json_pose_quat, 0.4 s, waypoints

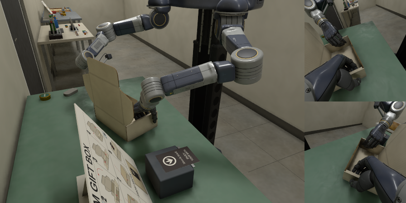R 449 -117 836, -34 -3 -94, -1 100 -3, 22, tips 15 28 124, 21 66 126, 4 66 125, -13 66 121, -28 68 109. L 444 117 832, -33 3 -94, 1 100 3, 22, tips 15 -28 124, 21 -65 125, 4 -66 125, -12 -66 122, -28 -68 109. Base. Camera 949 695 1328, -58 -66 -48, -74 67 -2
{"right": {"position": [0.449, -0.117, 0.836], "rotation": [0.171, 0.003, -0.985, 0.015], "gripper": 0.022, "thumb": [0.015, 0.028, 0.124], "index": [0.021, 0.066, 0.126], "middle": [0.004, 0.066, 0.125], "ring": [-0.013, 0.066, 0.121], "little": [-0.028, 0.068, 0.109]}, "left": {"position": [0.444, 0.117, 0.832], "rotation": [0.165, -0.004, -0.986, -0.017], "gripper": 0.022, "thumb": [0.015, -0.028, 0.124], "index": [0.021, -0.065, 0.125], "middle": [0.004, -0.066, 0.125], "ring": [-0.012, -0.066, 0.122], "little": [-0.028, -0.068, 0.109]}, "base": [0.000, 0.000, 0.000]}

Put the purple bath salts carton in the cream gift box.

{"right": {"position": [0.437, -0.166, 0.918], "rotation": [0.111, -0.093, -0.989, 0.010], "gripper": 0.023, "index": [0.021, 0.065, 0.126], "little": [-0.027, 0.068, 0.109]}, "left": {"position": [0.417, 0.143, 0.908], "gripper": 0.051, "thumb": [0.015, -0.012, 0.124], "index": [0.021, -0.082, 0.125], "middle": [0.004, -0.082, 0.125], "ring": [-0.012, -0.083, 0.122], "little": [-0.027, -0.083, 0.110]}}
